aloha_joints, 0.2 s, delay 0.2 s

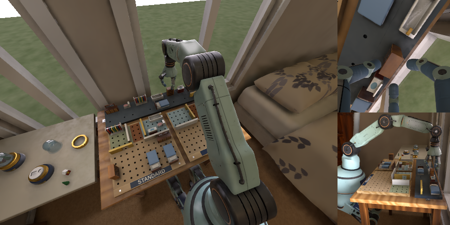R joints 10 41 55 2 73 -7, 614 -110 86, -1 -1 -100, 100 -5 -1, 49, tips 0 -33 147, 28 16 147, -28 16 147. Torso joints 158. Base. Camera 48 177 602, 54 -27 -80, -44 -90 0
[0.175, 0.723, 0.955, 0.026, 1.274, -0.130, 0.35, 0.000, -0.033, 0.147, 0.028, 0.016, 0.147, -0.028, 0.016, 0.147, 0.158, 0.000, 0.000, 0.000]

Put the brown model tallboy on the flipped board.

[0.176, 0.723, 0.965, 0.034, 1.256, -0.119, 0.35, 0.000, -0.033, 0.146, 0.028, 0.016, 0.147, -0.028, 0.016, 0.147, 0.158, 0.000, 0.000, 0.000]
